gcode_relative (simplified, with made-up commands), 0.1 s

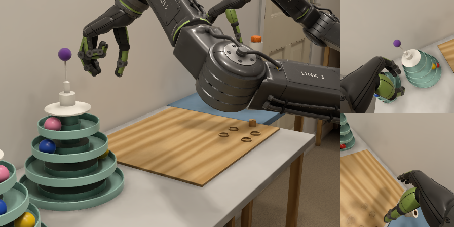R 476 -317 294, 0 0 -100, 100 0 0, 96, tips 15 -12 123, 21 106 124, 4 106 125, -13 107 122, -28 104 102. L 602 196 308, -1 0 -100, -100 -3 1, 35, tips 15 -22 124, 24 -72 125, 6 -72 125, -10 -40 66, -21 -39 59. Base. Camera 162 1142 543, 29 -91 -30, -95 -31 1

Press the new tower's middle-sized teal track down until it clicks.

T1 G91 G1 X0.8 Y0.0 Z-0.3
T2 G91 G1 X3.8 Y-13.0 Z-0.4 A0.5 B-0.1 C-1.3 S34.8
M100 (base) -0.2 2.5 1.0
